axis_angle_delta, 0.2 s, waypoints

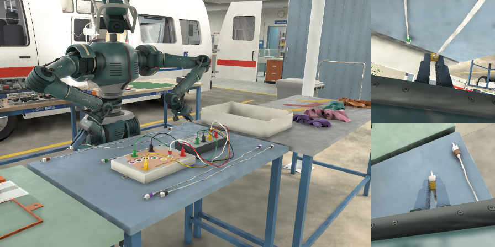R 235 -371 74, -8 -71 -70, -99 14 -2, 12. L 273 348 73, 2 74 -67, -99 -8 -11, 12. Base. Camera 1469 -1053 523, -64 73 -25, 75 66 2

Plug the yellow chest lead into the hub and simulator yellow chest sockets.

right position: 3.2 0.4 3.7; rotation: 0.92 -0.31 -0.25 6.0; gripper: 0.0
left position: 2.7 -0.3 3.6; rotation: -0.52 -0.61 0.60 8.4; gripper: 0.0
base: 0.0 0.0 0.0
